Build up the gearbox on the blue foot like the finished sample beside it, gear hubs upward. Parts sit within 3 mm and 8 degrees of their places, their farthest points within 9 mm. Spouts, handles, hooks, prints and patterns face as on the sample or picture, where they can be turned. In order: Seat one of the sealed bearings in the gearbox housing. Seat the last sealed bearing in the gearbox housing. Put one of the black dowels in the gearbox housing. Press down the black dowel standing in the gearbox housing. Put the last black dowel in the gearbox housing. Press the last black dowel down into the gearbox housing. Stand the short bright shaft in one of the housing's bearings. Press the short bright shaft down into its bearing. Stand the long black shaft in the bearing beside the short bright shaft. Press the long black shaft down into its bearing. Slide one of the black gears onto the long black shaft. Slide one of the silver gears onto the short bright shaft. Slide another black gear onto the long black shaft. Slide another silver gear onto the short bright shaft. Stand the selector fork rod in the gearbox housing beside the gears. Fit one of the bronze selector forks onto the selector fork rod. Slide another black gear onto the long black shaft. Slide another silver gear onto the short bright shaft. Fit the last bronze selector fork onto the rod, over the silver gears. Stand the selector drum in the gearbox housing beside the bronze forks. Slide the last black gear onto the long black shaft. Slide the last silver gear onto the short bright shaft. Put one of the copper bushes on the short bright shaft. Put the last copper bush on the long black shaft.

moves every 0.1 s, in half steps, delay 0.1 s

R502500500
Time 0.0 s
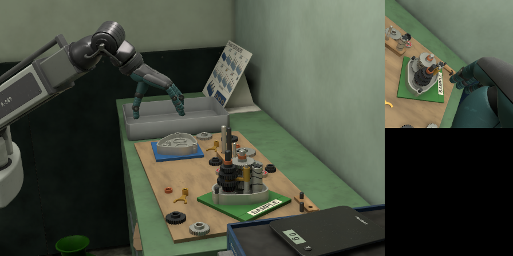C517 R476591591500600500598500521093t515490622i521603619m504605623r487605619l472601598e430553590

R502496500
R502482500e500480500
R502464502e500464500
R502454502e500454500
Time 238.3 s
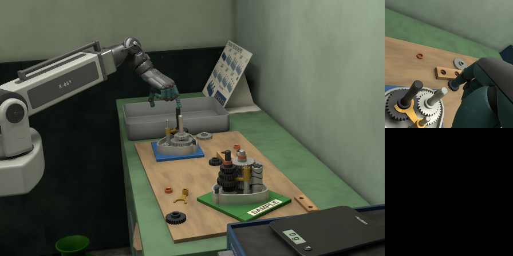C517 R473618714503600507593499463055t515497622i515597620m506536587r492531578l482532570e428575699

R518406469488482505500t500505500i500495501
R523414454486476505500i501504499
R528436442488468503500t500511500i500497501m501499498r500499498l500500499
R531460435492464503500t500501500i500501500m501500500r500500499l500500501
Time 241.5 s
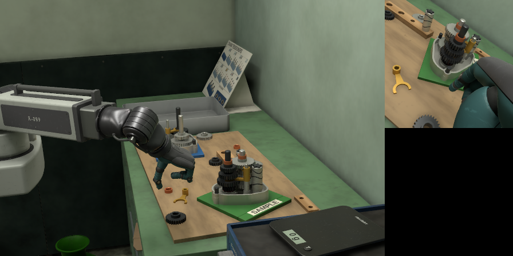C517 R484639581486596523591503542044t515504622i515590622m506537586r491531578l482533570e447589568

R501580492504502504500
R502558498502500502500
R502530500
hold
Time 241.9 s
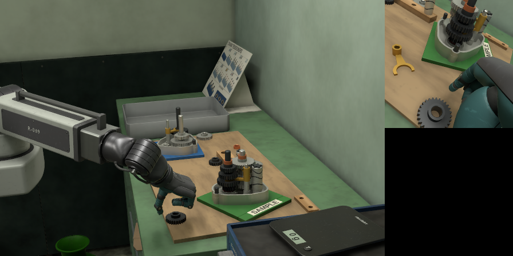C517 R484655580484595527591503542044t515504622i515590622m506537586r491531578l482533570e448604565

hold
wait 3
R502500502
hold
R502500502
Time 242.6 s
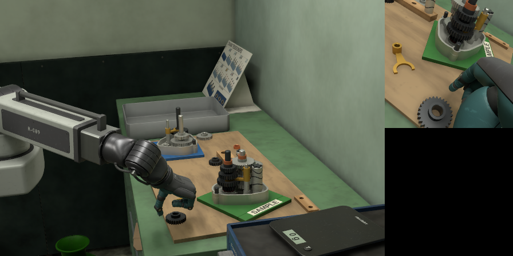C517 R484655580485595527591503542044t515504622i515590622m506537586r491531578l482533570e448605565

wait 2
R505514510
R507528516
R505534512
R502534504
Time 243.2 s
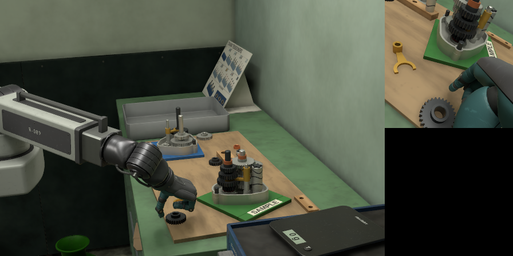C517 R485658582485595526591503542044t515504622i515590622m506537586r491531578l482533570e448607567

R502520502
R502506502
hold
R502504500500500502500
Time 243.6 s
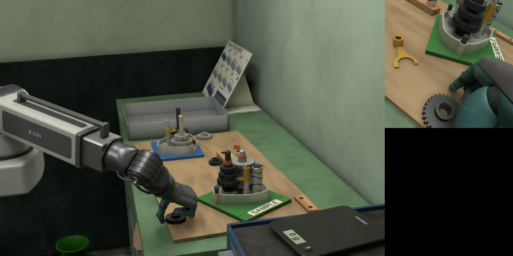C517 R485662582485595527591502542044t515504622i515590622m506537586r491531578l482533570e448611567

Rt500502500i500498500
Rt500506500i500495501
Rt500509500i499491501
Rt500510500
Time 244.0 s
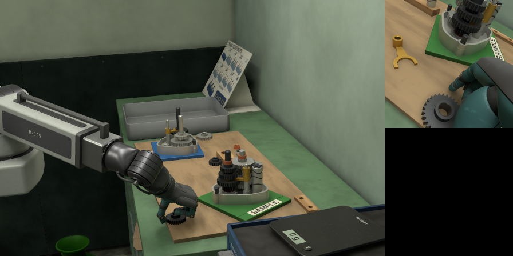C517 R485662582485595527591502542041t515507622i516590622m506537586r491531578l482533570e448611567

Rt500508500i500489501
Rt500495500i500488501
Rt500493500
hold
